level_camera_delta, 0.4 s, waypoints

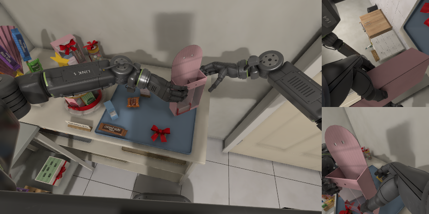R 156 419 393, -74 55 -39, -44 3 90, 75, tips 13 -4 104, 18 83 106, 3 85 105, -10 84 102, -24 83 88. L 63 412 342, 83 38 42, -45 0 89, 43, tips 13 -6 104, 17 -62 105, 4 -62 105, -10 -62 102, -24 -61 92. Base. Head 3 56. Camera 630, 0 83 56, 100 0 0

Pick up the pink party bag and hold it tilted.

R469528482498500500492t500505501i500498500m500497500r500495500l500497502 L500500500500500500485t499480498i500512497m500506498r500502499l500500500 B500500500
